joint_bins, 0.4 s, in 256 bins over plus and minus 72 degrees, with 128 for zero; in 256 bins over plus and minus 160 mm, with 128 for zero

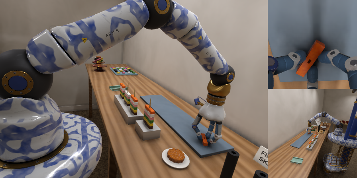R joints -5 54 -6 74 6 53 30, 629 12 33, -1 0 -100, 84 -54 -1, 20, tips 0 -19 146, 15 9 146, -15 9 146. Torso joints 527. Base. Camera 167 -382 383, 34 89 -31, 94 -33 7

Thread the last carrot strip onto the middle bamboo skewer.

120 113 129 140 126 131 130 8 128 128 128 128 128 128 127 128 128 128 128 128 128
